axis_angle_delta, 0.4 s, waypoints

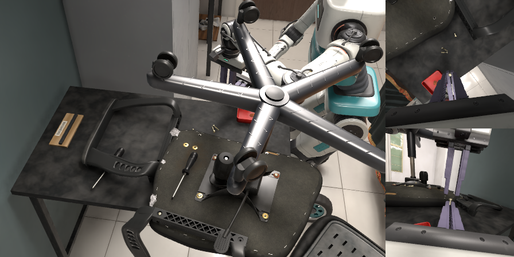R 436 287 828, 44 90 1, 90 -44 0, 4. L 438 292 876, -1 0 -100, 90 -44 -1, 21. Base. Camera 339 1448 1845, 13 -69 -72, -98 -21 2

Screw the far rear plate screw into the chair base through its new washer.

right position: 0.0 0.0 0.0; gripper: 0.0
left position: 0.1 0.0 -1.9; rotation: -0.54 -0.84 -0.01 0.8
base: 0.0 0.0 0.0
